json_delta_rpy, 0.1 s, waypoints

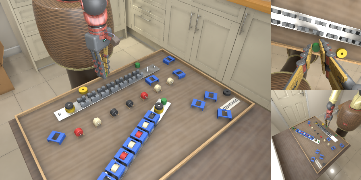R 399 -190 75, -1 0 -100, 6 -100 -1, 19. Base. Camera 940 -641 599, -48 57 -67, 78 63 -2

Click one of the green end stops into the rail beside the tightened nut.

{"arm": {"position": {"x": -1.7, "y": -77.6, "z": 2.7}, "rotation": {"roll": 0.0, "pitch": -0.4, "yaw": 9.8}, "grip": 0.00}, "base": {"forward": 0.5, "left": 0.0, "turn_left": 0.0}}
